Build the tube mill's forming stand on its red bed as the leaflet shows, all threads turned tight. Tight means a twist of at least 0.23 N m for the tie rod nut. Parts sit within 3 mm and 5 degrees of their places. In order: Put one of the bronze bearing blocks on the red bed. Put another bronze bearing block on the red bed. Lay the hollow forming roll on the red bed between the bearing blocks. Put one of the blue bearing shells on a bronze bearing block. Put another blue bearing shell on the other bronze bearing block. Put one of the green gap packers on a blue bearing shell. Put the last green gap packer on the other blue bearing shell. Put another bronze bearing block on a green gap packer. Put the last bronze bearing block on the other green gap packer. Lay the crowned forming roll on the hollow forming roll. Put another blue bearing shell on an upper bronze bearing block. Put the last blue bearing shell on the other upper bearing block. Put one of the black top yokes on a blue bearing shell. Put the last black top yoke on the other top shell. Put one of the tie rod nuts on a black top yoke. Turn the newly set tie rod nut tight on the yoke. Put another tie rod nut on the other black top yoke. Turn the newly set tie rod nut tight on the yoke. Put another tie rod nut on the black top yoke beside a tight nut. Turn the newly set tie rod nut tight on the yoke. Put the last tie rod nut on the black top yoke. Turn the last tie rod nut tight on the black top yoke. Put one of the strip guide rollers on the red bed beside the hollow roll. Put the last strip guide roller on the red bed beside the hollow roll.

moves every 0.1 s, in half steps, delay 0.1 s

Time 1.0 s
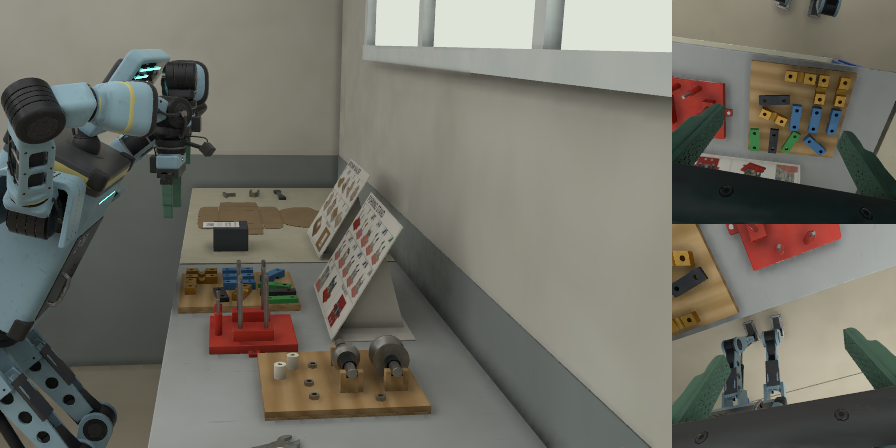C512 R409593689500600500505500400110e357534632 L405576743500600501495499600110e393543815

hold
R500494500 L500494500e507504497
R498482499e493480503 L497482501e516508494
R497466501501500498500e489464505 L497468501e518502491
R499452502499500497500e488454507 L497454501501500498500e513490487
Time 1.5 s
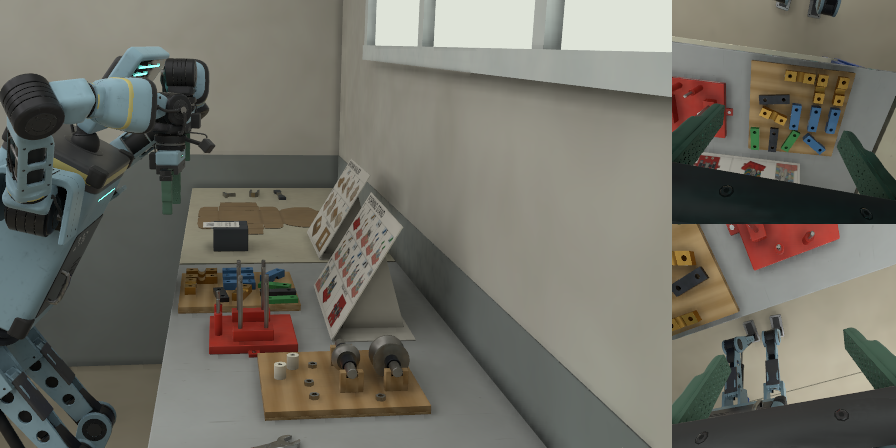C512 R409590689500600500505500400110e357532633 L405573743500600501495499600110e395544814

R498446499e488450507 L496446499e507482486
R498450499e489450505 L498450499e502476489
R498454499501500498500e489450505 L498454499498500499500e497470493
R500456500e489450505 L498456499499500497500e493468496
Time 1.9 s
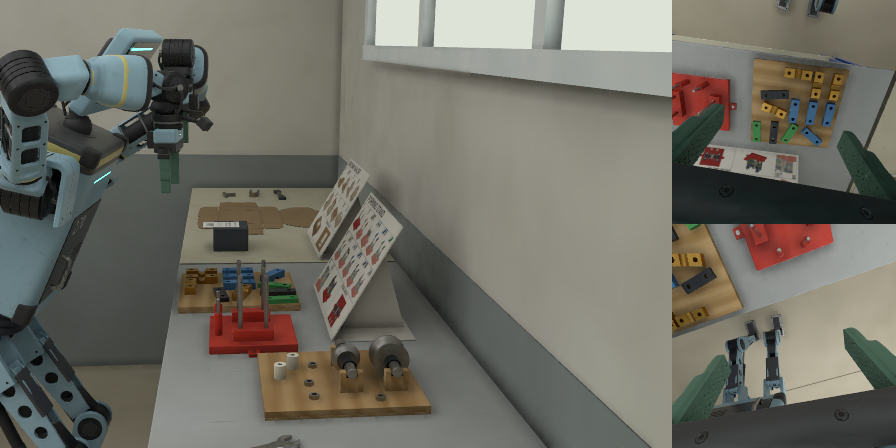C512 R408579689501600500505500400110e354522634 L404562742501600501495499600110e396540811

R499460502e493450507 L497462501e492468494
R498460499e492450509 L499460502e489468495
R500462500e492450509 L502460501e487468494
R500464500e495452511 L503464499e486472493
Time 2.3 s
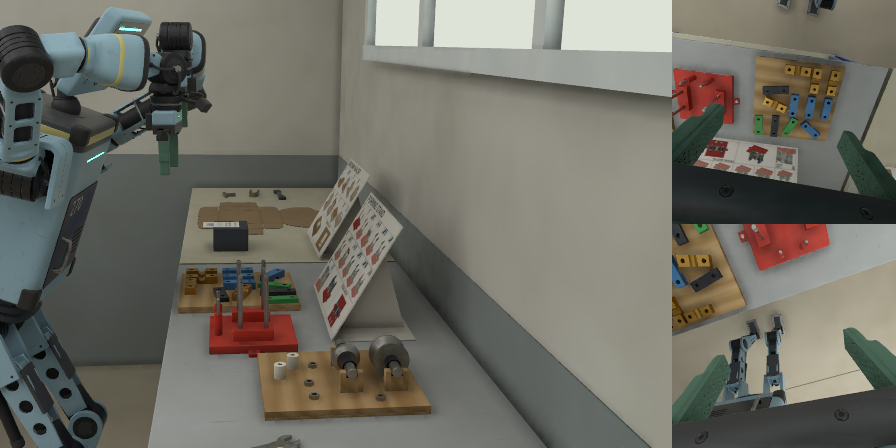C512 R408569689502600501505501400110e352510635 L404552743502600501495499600110e395533810

R503472499499500502500e498456511 L504474501501500503500e484474494
R506490499e505466511 L507490500e484482499
R507504500501500503500 L509506501501500503500
R504506501501500503500
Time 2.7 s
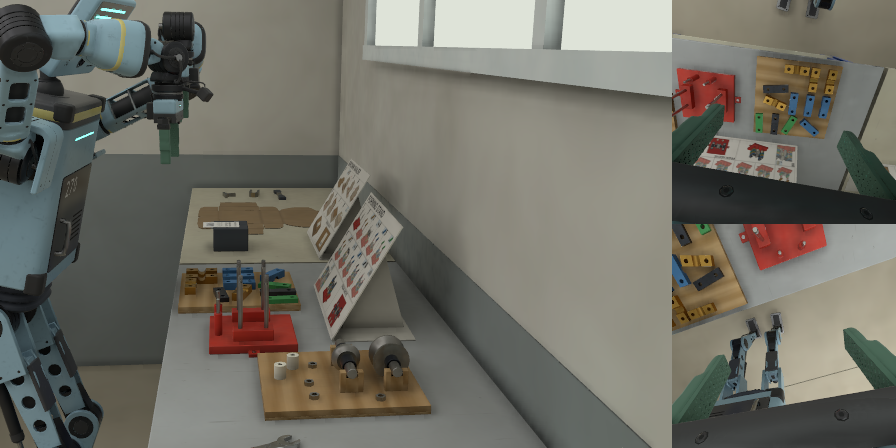C512 R409564689501600500505500400110e351501638 L405547742501600501495499600110e391527809

hold
hold
hold
hold
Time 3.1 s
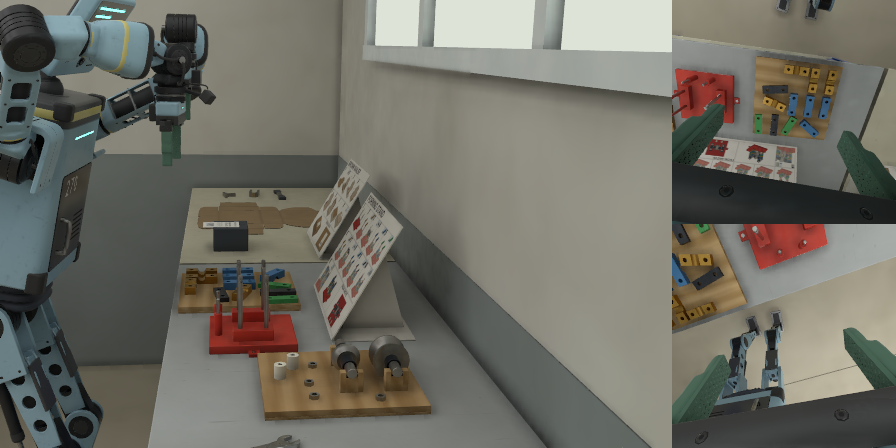C512 R409565689499600500505500400110e352501638 L405548743500600501495499600110e391528809

R502498497501498498500
R508498488502498497500
R510496478504496493500
R511496469507492490500
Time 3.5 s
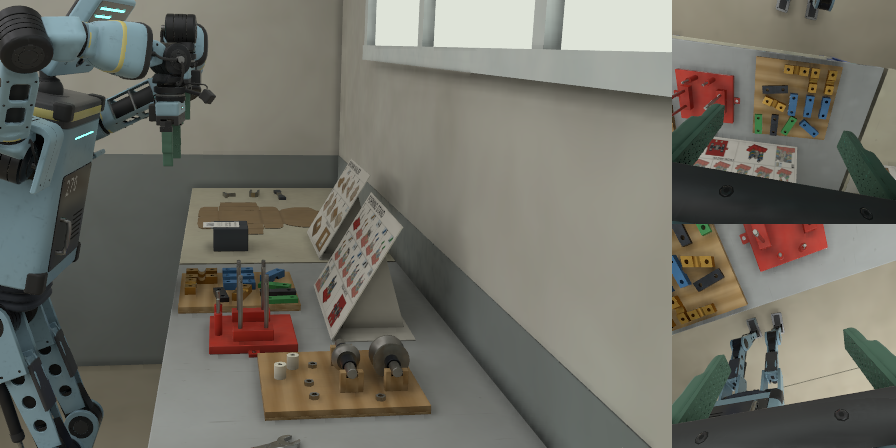C512 R410565688501600502507501400110e352502637 L405548743500600501495499600110e391528809

R513496458509488487500e475522462
R518498452510486485500e468526457
R521500447511486483500e468536450
R521504442510484481500e467548445
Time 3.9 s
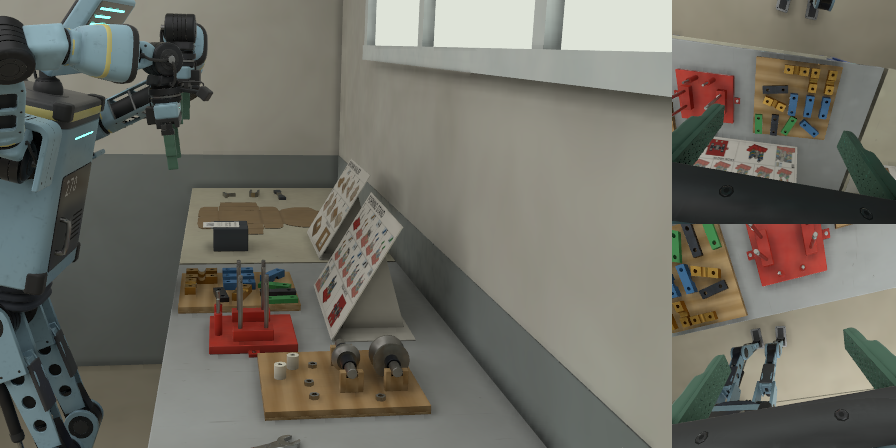C512 R414565678511599510517508402110e347507628 L405548743500600501495499600110e391528809

R520508441511480476500e464556442
R520516441511478476500e467566442
R520518444510476473500e467572445
R522526449508476474500e473578451
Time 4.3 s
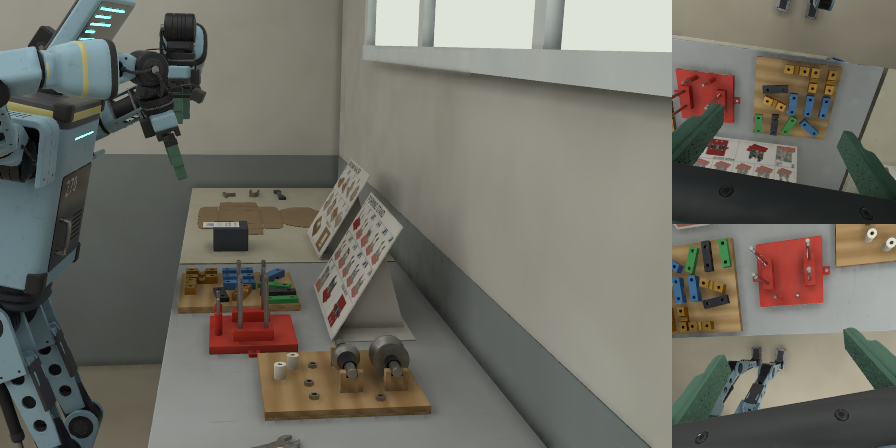C512 R419567665526594522533512407110e339519616 L405548743500600501495499600110e391528809

R522530457507474471500e477586456
R522534467507474471500e480592461
R523534477505474470500e487592470
R523536487503474471500e496590478
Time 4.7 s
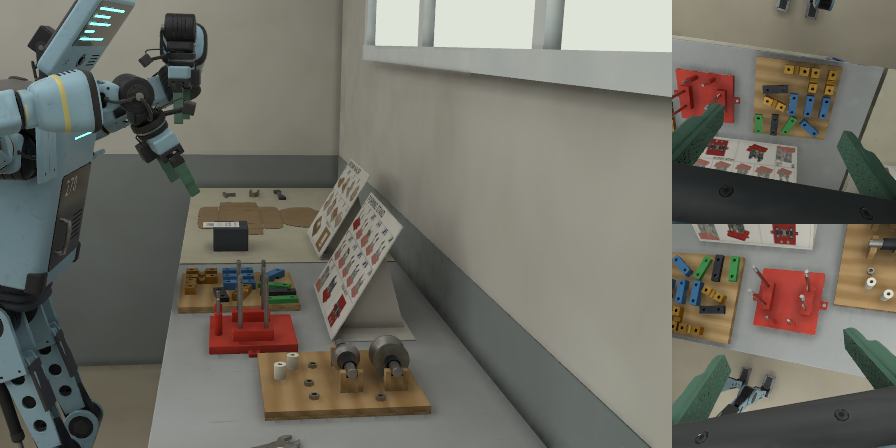C512 R424573657540585534554508416110e334538605 L405548743500600501495499600110e391528809

R524534497502474472500e499588483
R524530504500476474500
R521532512501480477500
R521526516501482477500e507576500
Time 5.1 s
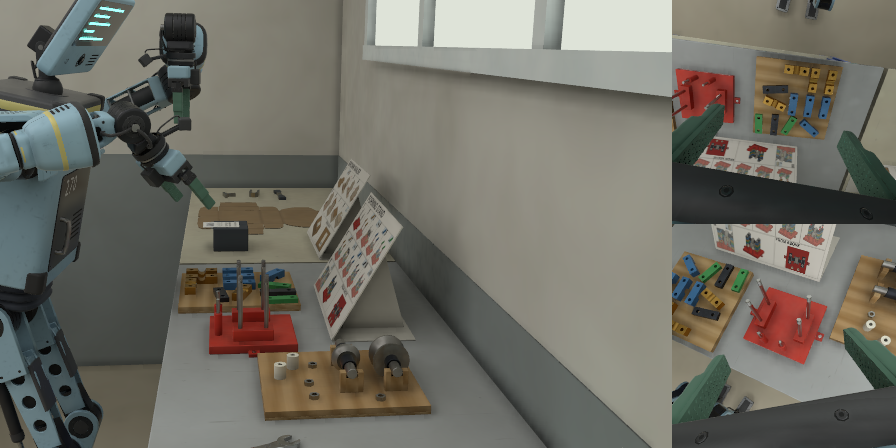C512 R429581656550575544569496428110e333557602 L405548743500600501495499600110e391528809

R519520518500482478500e509572501
R517516518499486483500e514554504
R512508515500490486500
R507508512501492491500 L500502500499500502500
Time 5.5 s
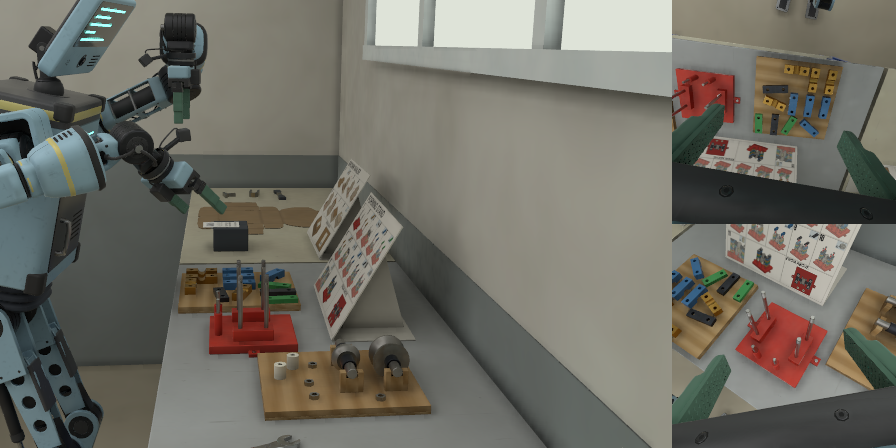C512 R433585660555567550576485437110e336571602 L405548743500600501495499600110e391528809

R504502505501496496500
R502502501
hold
hold
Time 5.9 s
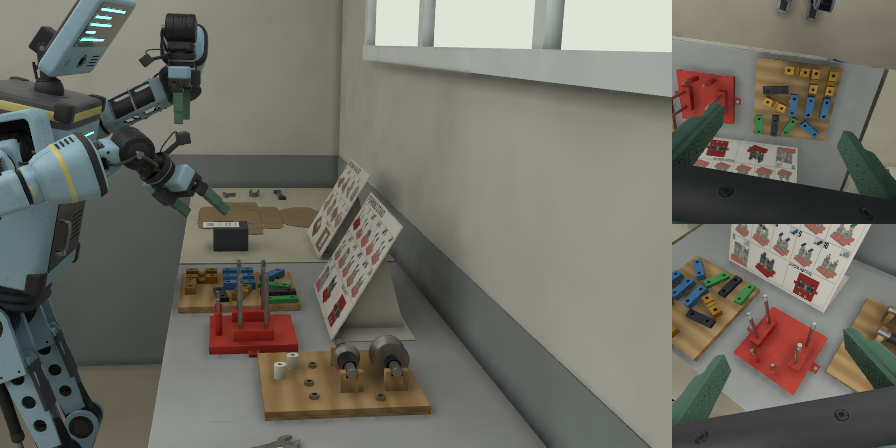C512 R434586661556565552577483439110e336574602 L405548743500600501495499600110e392528809

R501500496500502500500
R508502469497510505500
R515504438492518512500e503488499
R520504408488528518500e515494503
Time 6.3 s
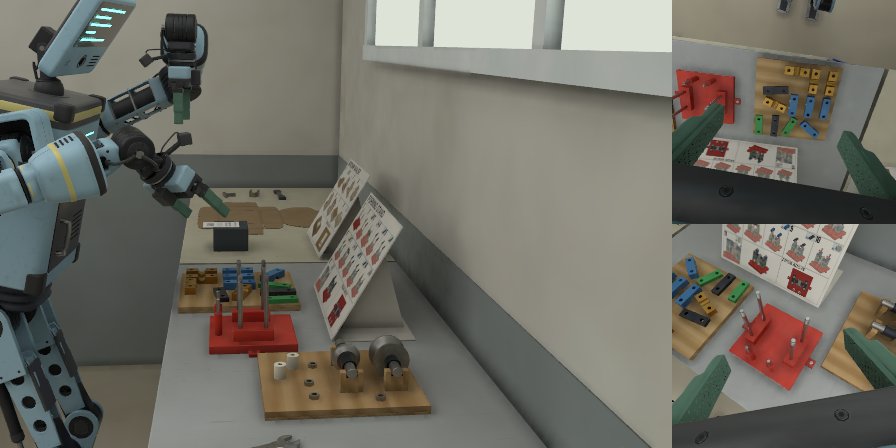C512 R435586657556567548575484435110e336573602 L405548743500600501495499600110e392528809

R524508391488536526500e526504505
R525508382490540527500
R525510382493540529500
R524508384495540530500
